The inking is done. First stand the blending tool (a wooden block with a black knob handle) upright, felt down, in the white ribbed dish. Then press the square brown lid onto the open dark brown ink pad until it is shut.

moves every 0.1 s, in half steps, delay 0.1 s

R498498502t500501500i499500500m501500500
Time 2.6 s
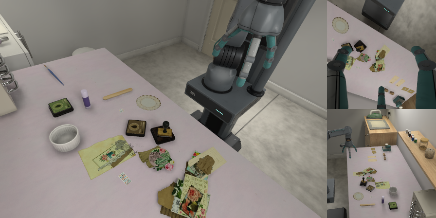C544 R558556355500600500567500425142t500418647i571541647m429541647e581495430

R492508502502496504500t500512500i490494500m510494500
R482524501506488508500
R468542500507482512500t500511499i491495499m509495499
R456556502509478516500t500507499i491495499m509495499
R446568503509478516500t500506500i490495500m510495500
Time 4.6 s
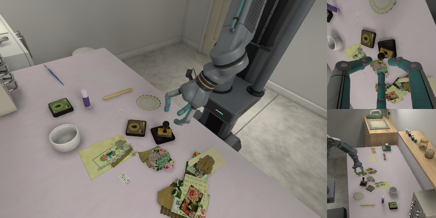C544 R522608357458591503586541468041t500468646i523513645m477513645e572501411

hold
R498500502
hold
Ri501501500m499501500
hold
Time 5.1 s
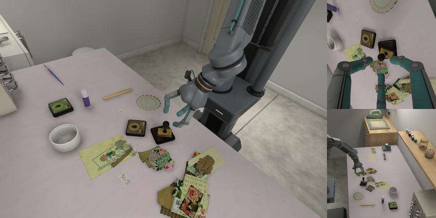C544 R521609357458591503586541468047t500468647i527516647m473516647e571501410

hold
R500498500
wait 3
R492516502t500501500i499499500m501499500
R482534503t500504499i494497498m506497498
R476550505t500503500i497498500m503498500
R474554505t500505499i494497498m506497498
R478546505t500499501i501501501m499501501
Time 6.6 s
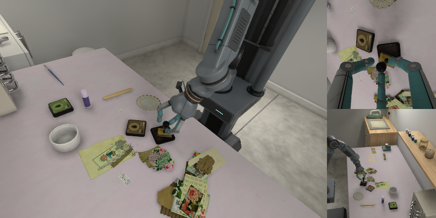C544 R516621357458591503586541469038t500472647i523514646m477514646e565506403

Rt500513499i490494500m510494500
Rt500512500i490494500m510494500
Rt500504499i495497498m505497498
Rt500507497i491494495m510494495
Rt500512494i485491491m515491491
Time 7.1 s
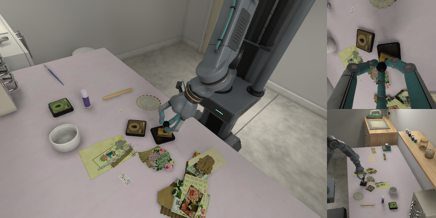C544 R516621357458591503586541469021t500482647i516509647m484510647e565506403

Rt500512494i485492492m515491492
hold
hold
R498476500
R494454500
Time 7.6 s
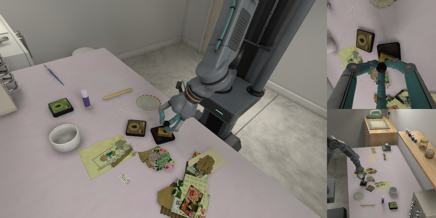C544 R516621357458591503586541469018t500484646i515509646m485509646e565506403

R480430499500498500500
R462424498500496500500
R430434492500494500500
R402452489500492500500
R383474486500492500500
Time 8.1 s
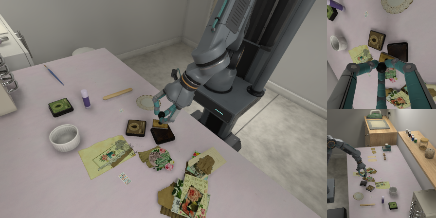C544 R508608356458591501587541471018t500484646i515509646m485509646e566503409

R373488483500492500500
R371496483500492502500
R371498483500492502500
R371498485500492502500
R371498485500492502500
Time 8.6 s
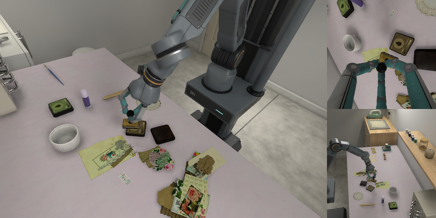C544 R482606352458591499588540476018t500484646i515509646m485509646e553508405

R371498485500492502500
R371498483498492502500
R371498485498492502500
R371498485498492502500
R379500486500492502500
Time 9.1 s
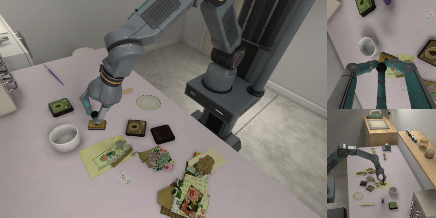C544 R454606349458591497590540481018t500484646i515509646m485509646e537520400

R387500486500492500500
R403504487500492502500
R418508490498492502500
R442514493
R462518496
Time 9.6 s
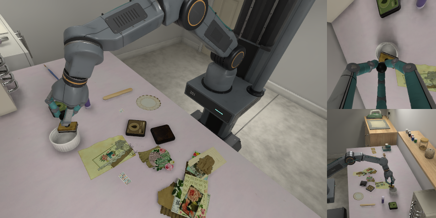C544 R432607346459591494590540486018t500484646i515509646m485509646e522536396

R480518499
R492512500
R498506500
R500502500i487491493
hold
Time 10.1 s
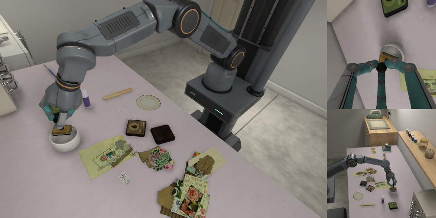C544 R428611345458591494590541487018t500484646i515509646m485509646e518542395

hold
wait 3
R502496504
hold
hold
hold
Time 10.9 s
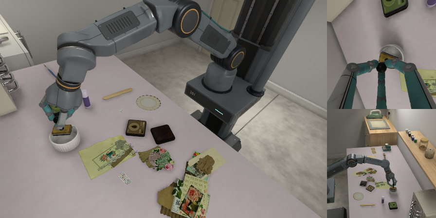C544 R428611346458591494590541487018t500484646i515509646m485509646e518542395

hold
R502510500
R502524500
R502538500
R500544500
R500544500
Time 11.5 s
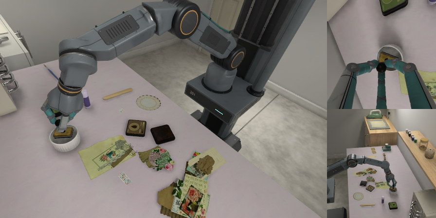C544 R429615345458591494590541487018t500484646i515509646m485509646e517542395

R502540502
R502532502
R502524502
hold
hold
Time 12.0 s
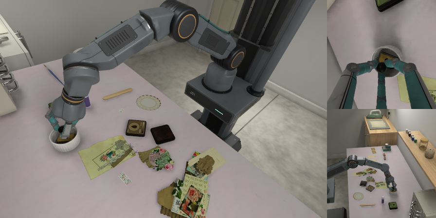C544 R429623345458591494590541487018t500484646i515509646m485509646e516545394

hold
R500498502t500509496i489494495m511493495
Rt500503499i496498499m504498499
Rt500499500i501500500m499500500
Rt500497500i503501500m497501500
Rt500495500i504502500m496502500
Rt500490500i508505500m492505500
Ri506504500m494504500
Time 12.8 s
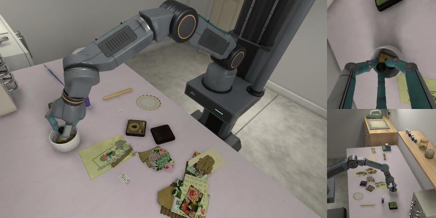C544 R429624345458591494590541487024t500480646i518510646m482510646e516545394

Rt500495500
hold
hold
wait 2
R510478503
R520458503500500498500
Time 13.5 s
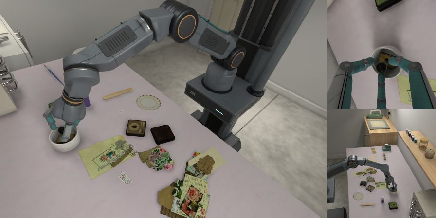C544 R428624345458591494590541487039t500472646i524514646m476514646e516545394

R536434506502498494500
R548428510503498486500t500493500i506504500m494503500
R569430520503498482500t500481500i516510500m484509500
R587440529503498480500t500471500i526515500m474515500
R606460536503496480500t500476500
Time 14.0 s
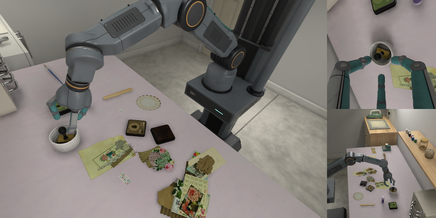C544 R440610348466594495594533488071t500455647i537522647m463521647e523533398

R614478540503496480500i514508500
R618492544503496480500
R620496544505496478500
R620498544505496478500
R620500542505496478500
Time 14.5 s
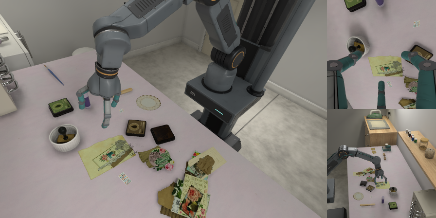C544 R462607356478597496597522492101t500441646i551529647m450529646e533520404

R618504542503498478500
R612512542505498480500
R592532535505498480500
R569552526505496480500
R541562514503498482500
